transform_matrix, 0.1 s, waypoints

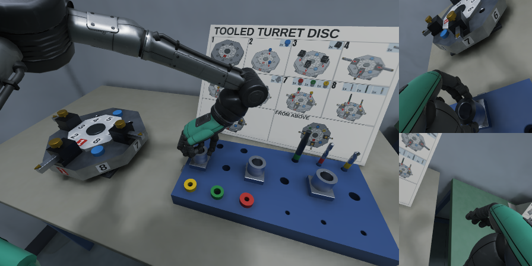R 373 -401 306, 0 1 -100, 90 -43 0, 96, tips 15 -12 123, 21 106 124, 4 106 125, -13 107 122, -28 104 102. L 458 134 45, 0 0 -100, 25 -97 0, 34, tips 15 -22 124, 24 -70 125, 6 -71 125, -10 -40 64, -21 -40 58. Base. Head 17 32. Camera 153 26 386, 72 25 -64, 29 -96 -5
right matrix: 0.426 0.905 -0.001 0.373 0.905 -0.426 0.007 -0.401 0.006 -0.004 -1.000 0.306; gripper: 0.096; thumb: 0.015 -0.012 0.123; index: 0.021 0.106 0.124; middle: 0.004 0.106 0.125; ring: -0.013 0.107 0.122; little: -0.028 0.104 0.102
left matrix: 0.969 0.247 0.000 0.458 0.247 -0.969 -0.002 0.134 0.000 0.002 -1.000 0.045; gripper: 0.034; thumb: 0.015 -0.022 0.124; index: 0.024 -0.070 0.125; middle: 0.006 -0.071 0.125; ring: -0.010 -0.040 0.064; little: -0.021 -0.040 0.058
base: 0.000 0.000 0.000
head: 0.300 0.555

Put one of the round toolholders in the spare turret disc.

right matrix: 0.426 0.905 -0.002 0.372 0.905 -0.426 0.006 -0.401 0.004 -0.004 -1.000 0.307
left matrix: 0.969 0.246 0.000 0.458 0.246 -0.969 0.005 0.134 0.001 -0.005 -1.000 0.100; gripper: 0.019; thumb: 0.019 -0.056 0.112; index: 0.022 -0.053 0.120; middle: 0.006 -0.054 0.119; ring: -0.010 -0.040 0.059; little: -0.021 -0.040 0.054
head: 0.285 0.557
